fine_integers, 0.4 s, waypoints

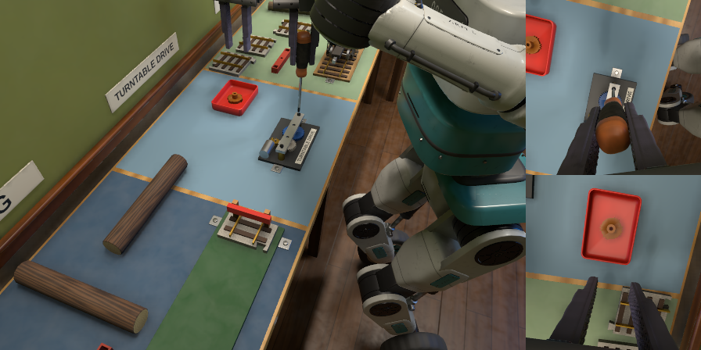R 499 -320 930, 0 0 -100, 92 -39 0, 40. L 352 -128 999, 0 0 -100, -100 4 0, 29. Base. Camera 450 640 1455, -1 -68 -73, -100 3 -2
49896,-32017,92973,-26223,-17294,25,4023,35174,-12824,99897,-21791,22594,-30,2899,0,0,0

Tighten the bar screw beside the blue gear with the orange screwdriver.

49910,-31981,92920,-26195,-17257,-32,4023,35285,-12708,99945,-29610,10549,-59,6,12,15,6
